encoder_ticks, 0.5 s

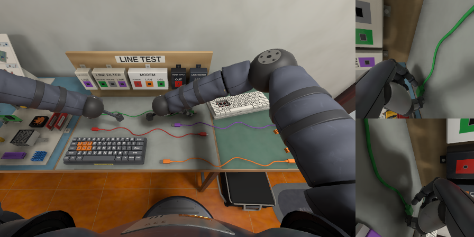R joints 93 1 -122 89 53 -94 81, 547 -59 18, 3 -65 -76, 100 4 0, 12, tips 15 27 124, 16 66 126, 6 44 74, -10 40 66, -22 39 60. L joints -67 137 25 111 34 -67 83, 532 404 17, -2 64 -77, -100 -3 0, 12, tips 15 -27 124, 16 -66 125, 6 -43 74, -10 -40 66, -21 -39 60. Torso joints 634. Base. Head 0 54. Camera 123 0 534, 59 0 -81, 0 -100 0
3101,2056,663,3057,2649,982,2966,12,15,27,124,16,66,126,6,44,74,-10,40,66,-22,39,60,1291,3612,2335,3306,2432,1288,2991,12,15,-27,124,16,-66,125,6,-43,74,-10,-40,66,-21,-39,60,634,0,0,2048,2049,2661

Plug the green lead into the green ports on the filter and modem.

3088,2055,662,3049,2637,983,2967,0,15,37,124,16,55,126,6,44,74,-10,40,66,-21,39,60,1290,3638,2311,3298,2433,1304,3022,2,16,-34,124,16,-58,126,6,-44,74,-10,-40,66,-21,-39,60,635,0,0,2048,2049,2661
